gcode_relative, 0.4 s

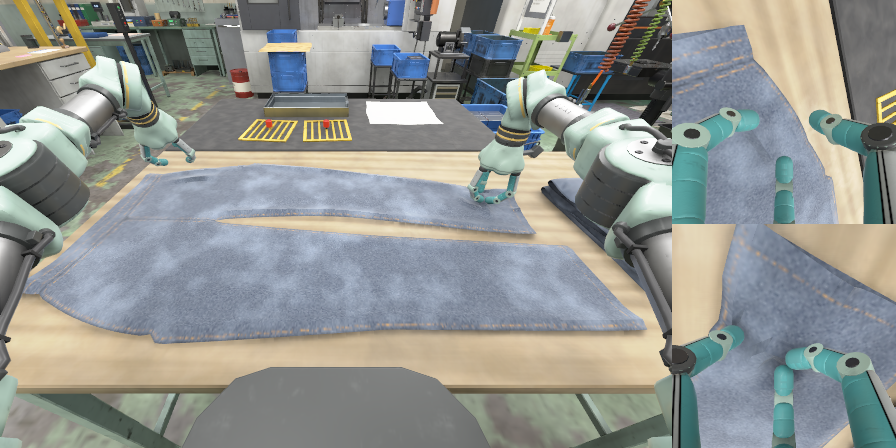R 660 -368 17, 1 0 -100, -97 26 -1, 30, tips 0 -49 148, 9 5 140, -9 5 141. L 775 429 79, 53 13 -84, 81 20 55, 52, tips 0 34 146, 30 -17 146, -29 -17 147. Base. Head 0 40. Camera 110 1 401, 76 0 -65, 0 -100 0

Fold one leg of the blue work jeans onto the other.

T1 G91 G1 X0.3 Y0.0 Z-0.4 A0.0 B0.0 C0.0 S43.5
T1 M100 (thumb) 0.0 15.4 -1.6
T1 M100 (index) 34.3 17.3 15.9
T1 M100 (middle) -34.4 17.2 15.8
T2 G91 G1 X0.4 Y-0.1 Z-0.4 A0.0 B0.0 C0.0 S52.2
